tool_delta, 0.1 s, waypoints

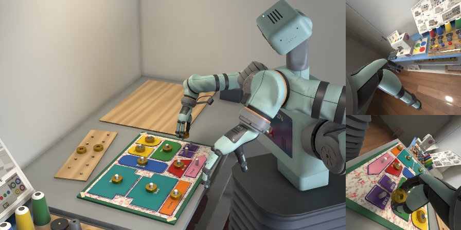R 46 816 1475, -1 100 1, -52 0 -85, 34, tips 13 15 104, 20 61 105, 6 61 105. L 109 492 716, 1 100 0, 87 0 49, 81, tips 13 10 103, 18 -89 104, 3 -90 105. Base. Camera 885, 0 44 90, 100 0 0

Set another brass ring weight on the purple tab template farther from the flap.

R527493505500501491486t501512498i499494499m500494498 L501499500500500501500 B500501501
